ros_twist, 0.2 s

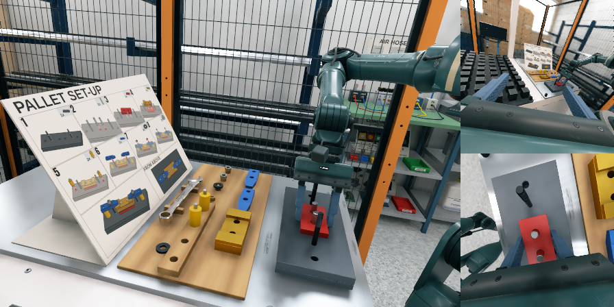R 331 -287 43, 22 25 -94, 76 -65 0, 54. L 439 278 287, 31 -95 -7, -95 -31 3, 110. Base. Camera 751 78 376, -46 -81 -37, -88 46 8

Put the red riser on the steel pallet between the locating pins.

right_twist: {linear: {x: -0.001, y: 0.000, z: -0.002}, angular: {x: 0.00, y: 0.00, z: 0.00}}
right_gripper: {position: 0.045}
left_twist: {linear: {x: 0.000, y: 0.000, z: 0.000}, angular: {x: 0.00, y: 0.00, z: 0.00}}
left_gripper: {position: 0.110}
cmd_vel: {linear: {x: 0.000, y: 0.000}, angular: {z: 0.00}}
